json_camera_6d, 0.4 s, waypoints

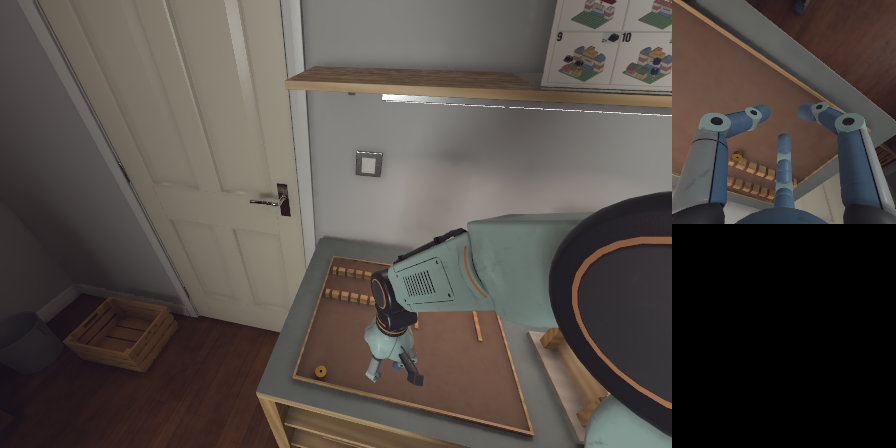R 106 307 597, 1 80 60, -99 -9 14, 38, tips 0 -27 146, 24 13 146, -24 14 147. Base. Camera 1574, 0 -80 -60
{"arm": {"position": [0.106, 0.307, 0.597], "rotation": [-0.163, 0.591, -0.790, -0.987, -0.091, 0.136], "gripper": 0.038, "thumb": [0.000, -0.027, 0.146], "index": [0.024, 0.013, 0.146], "middle": [-0.024, 0.014, 0.147]}, "base": [0.000, 0.000, 0.000]}

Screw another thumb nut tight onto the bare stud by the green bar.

{"arm": {"position": [0.051, 0.307, 0.611], "rotation": [0.411, 0.552, -0.726, -0.912, 0.246, -0.329], "gripper": 0.038, "thumb": [0.000, -0.027, 0.146], "index": [0.024, 0.013, 0.147], "middle": [-0.023, 0.014, 0.147]}, "base": [0.000, -0.001, 0.000]}
